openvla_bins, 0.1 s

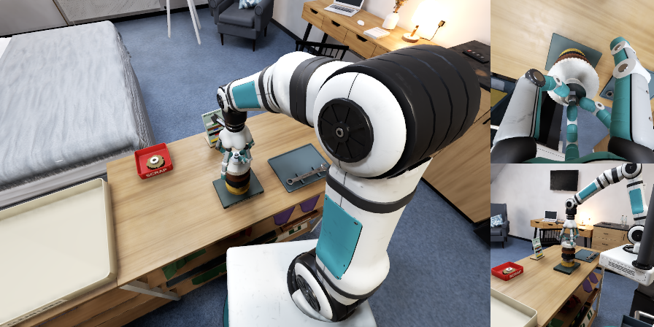R -31 -25 748, 0 59 81, 99 12 -8, 24, tips 0 -20 132, 90 -29 145, 12 16 132, -12 16 132, -89 -29 145. Base. Head -5 54. Camera 821, 0 -59 -81

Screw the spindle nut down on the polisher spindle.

128 128 128 128 106 96 42 128 128 128 136 125 123 128 128 128 128 128 128 119 125 123 128 128 128 128 128
